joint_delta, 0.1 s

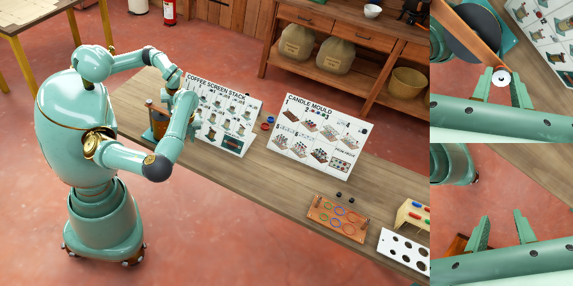R joints 142 56 -108 118 -102 117 -64, 412 -253 289, 0 0 -100, 100 -9 0, 40. L joints 103 11 -75 99 143 -133 -148, 437 -3 222, 1 0 -100, 96 -28 1, 29. Torso joints 258. Base. Camera 120 -1131 1290, 29 61 -74, 93 -37 7

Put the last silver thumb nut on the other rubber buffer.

R500501500501500500500500 L495501502504495503500471 B500500500
